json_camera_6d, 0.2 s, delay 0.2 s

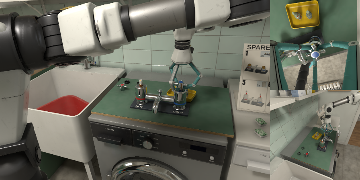R 198 12 855, 7 88 48, 35 43 -83, 23, tips 0 -17 167, 16 9 167, -16 9 166. Base. Camera 1383, -6 -88 -48
{"arm": {"position": [0.198, 0.012, 0.855], "rotation": [0.933, -0.225, 0.281, 0.354, 0.426, -0.833], "gripper": 0.023, "thumb": [0.000, -0.017, 0.167], "index": [0.016, 0.009, 0.167], "middle": [-0.016, 0.009, 0.166]}, "base": [0.000, 0.000, 0.000]}

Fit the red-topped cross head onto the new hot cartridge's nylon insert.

{"arm": {"position": [0.194, -0.001, 0.857], "rotation": [0.933, -0.225, 0.282, 0.354, 0.426, -0.832], "gripper": 0.046, "thumb": [0.000, -0.029, 0.167], "index": [0.026, 0.015, 0.167], "middle": [-0.026, 0.015, 0.167]}, "base": [0.000, 0.000, 0.000]}
